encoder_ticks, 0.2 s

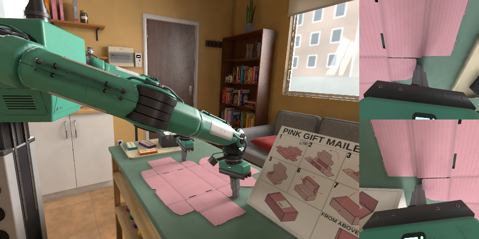R joints 72 11 -101 49 76 -69 13, 743 -122 13, 9 -13 -99, -51 84 -16, 0. L joints 73 34 -105 88 71 -74 81, 584 211 14, -2 16 -99, -34 93 16, 0. Torso joints 726. Base. Camera 476 -792 436, 8 98 -21, 100 -8 1
2870,2171,901,2605,2912,1264,2195,0,2874,2430,858,3050,2853,1202,2967,0,726,0,0,2048

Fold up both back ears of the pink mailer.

2872,2239,895,2734,2837,1354,2281,0,2881,2435,832,3112,2737,1204,3056,0,726,0,0,2048
